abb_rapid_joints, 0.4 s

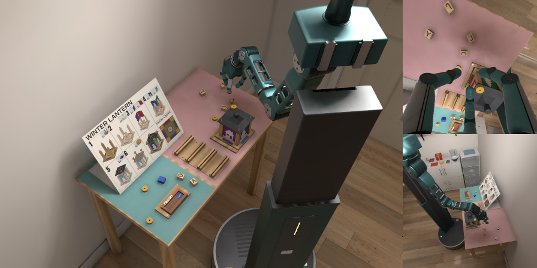R joints -16 14 93 16 -69 156, 499 147 184, 2 0 -100, -78 -63 -2, 40, tips 0 -28 153, 24 14 152, -25 14 152. Torso joints 840. Base. Camera -797 431 1469, 62 -7 -78, -10 -99 1
MoveAbsJ [-15.8,13.6,93.3,15.7,-68.9,156.1], vmax, fine, tool0;
g_MoveTo 39.9;
Set_thumb [0.0,-28.1,152.7];
Set_index [24.4,14.1,152.3];
Set_middle [-24.7,14.3,152.2];
Set_torso [839.7];
Set_base [0.0,0.0,0.0];

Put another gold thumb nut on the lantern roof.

MoveAbsJ [-11.9,13.6,90.1,36.6,-76.7,115.9], vmax, fine, tool0;
g_MoveTo 40.0;
Set_index [24.4,14.2,152.3];
Set_middle [-24.9,14.2,152.2];
Set_base [0.2,0.0,0.0];
